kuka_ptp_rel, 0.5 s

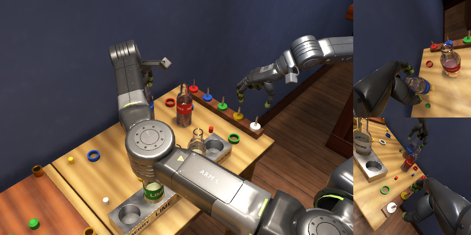R joints 96 49 -87 117 -110 64 -139, 469 -112 119, 0 0 -100, 84 54 0, 67, tips 15 6 124, 23 88 126, 6 88 126, -10 40 66, -21 39 60. L joints 96 24 -84 46 100 -62 -23, 690 163 135, 0 0 -100, -74 67 0, 67, tips 15 -6 125, 24 -88 126, 7 -88 126, -10 -40 66, -21 -39 60. Torso joints 266. Base. Camera -27 530 775, 60 -41 -69, -56 -83 0

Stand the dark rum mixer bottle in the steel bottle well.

R: PTP_REL {A1 0.38, A2 0.02, A3 0.22, A4 0.10, A5 0.34, A6 0.30, A7 -0.02}
R: GRIP(67.3)
L: PTP_REL {A1 -0.53, A2 0.68, A3 -2.76, A4 1.20, A5 1.68, A6 2.64, A7 -0.03}
L: GRIP(67.4)
SET_torso({t1 -2.5})
